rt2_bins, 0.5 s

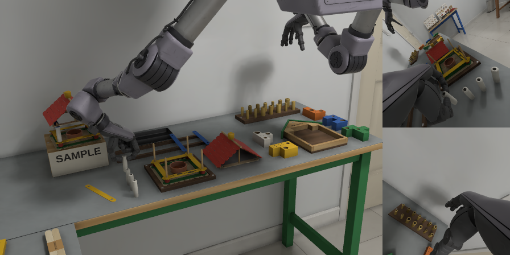R 511 -259 317, 0 0 -100, 100 0 0, 96, tips 15 -12 123, 26 105 124, 5 106 125, -16 106 122, -40 102 103. L 328 501 64, -1 -1 -100, 0 100 -1, 2, tips 15 -32 109, 22 -55 110, 5 -44 69, -12 -41 61, -27 -39 56. Base. Camera -826 727 628, 86 -34 -37, -39 -92 -5

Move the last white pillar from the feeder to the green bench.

0 128 128 128 128 128 128 0 128 128 128 128 128 128 128 128 128 128 128 128 128 128 128 128 129 110 128 128 128 255 128 128 128 128 128 128 128 128 128 128 128 128 128 128 128 128 128 128
